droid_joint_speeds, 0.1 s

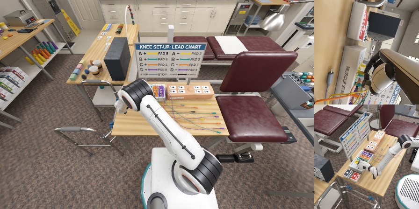R joints -45 60 88 96 -75 -83, 706 284 96, 50 -78 -39, 86 51 8, 0, tips 24 56 155, 28 76 158, 9 63 95, -14 59 84, -31 58 76. Torso joints 568. Base. Head 0 54. Camera 13 158 864, 58 0 -81, 0 -100 0

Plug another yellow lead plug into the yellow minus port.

[0.00, 0.00, 0.00, 0.00, 0.00, 0.00, 1.00, -0.005, 0.019, -0.009, 0.001, -0.018, -0.006, 0.001, 0.000, -0.026, 0.004, 0.010, -0.017, 0.000, 0.000, 0.000, 0.000, 0.000, 0.000, 0.00, 0.00, 0.00]
